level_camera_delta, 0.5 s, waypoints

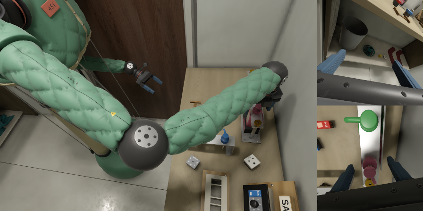R 294 738 468, 0 100 0, 100 0 2, 77. L -174 937 830, 75 44 -50, -38 -33 -86, 110. Base. Camera 1693, -14 80 58, 99 17 0

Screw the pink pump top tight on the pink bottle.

R500502500500424499500 L500500500500500499500 B500500500
